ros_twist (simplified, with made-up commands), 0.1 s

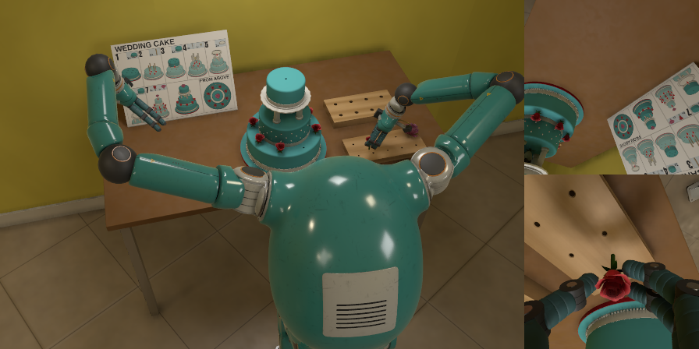R 469 -214 812, 13 28 -95, -91 42 -1, 23, tips 0 -21 145, 12 18 147, -12 21 147. L 450 539 1026, 25 -24 -94, 69 72 0, 126, tips 0 102 126, 12 -101 129, -12 -102 128. Base. Camera -754 281 2104, 65 -6 -76, -10 -99 0

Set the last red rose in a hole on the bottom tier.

right_twist: {linear: {x: -0.017, y: 0.231, z: 0.128}, angular: {x: 0.11, y: -0.02, z: -0.41}}
right_gripper: {position: 0.008}
right_thumb: {thumb_x: 0.000, thumb_y: 0.000, thumb_z: 0.000}
right_index: {index_x: 0.000, index_y: 0.000, index_z: 0.000}
right_middle: {middle_x: 0.000, middle_y: 0.000, middle_z: 0.000}
left_twist: {linear: {x: 0.000, y: 0.000, z: 0.000}, angular: {x: 0.00, y: 0.00, z: 0.00}}
left_gripper: {position: 0.126}
left_thumb: {thumb_x: 0.000, thumb_y: 0.000, thumb_z: 0.000}
left_index: {index_x: 0.000, index_y: 0.000, index_z: 0.000}
left_middle: {middle_x: 0.000, middle_y: 0.000, middle_z: 0.000}
cmd_vel: {linear: {x: 0.000, y: 0.000}, angular: {z: 0.00}}
